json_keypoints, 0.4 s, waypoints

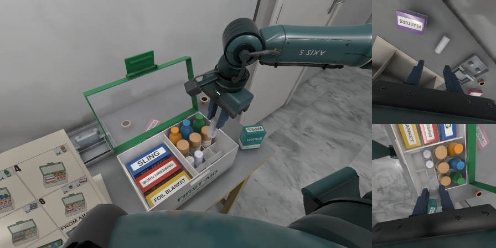R 378 -229 216, 12 3 -99, 96 25 12, 24. L 564 389 180, -12 -16 -98, 67 -75 4, 45. Base. Head -22 47. Camera 103 -30 553, 63 -26 -73, -38 -92 0
{"right": {"points": [363.8, -233.4, 334.7, 356.8, -234.7, 212.9, 399.4, -223.6, 218.4]}, "left": {"points": [579.0, 408.0, 297.2, 586.0, 364.5, 181.0, 543.0, 412.7, 178.3]}, "base": [0.0, 0.0, 0.000], "head": [-0.392, 0.822]}

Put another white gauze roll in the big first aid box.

{"right": {"points": [363.8, -233.3, 334.7, 358.8, -234.1, 213.2, 397.2, -224.1, 218.1]}, "left": {"points": [595.0, 359.3, 196.4, 608.3, 330.3, 76.3, 579.3, 388.1, 76.6]}, "head": [-0.390, 0.821]}
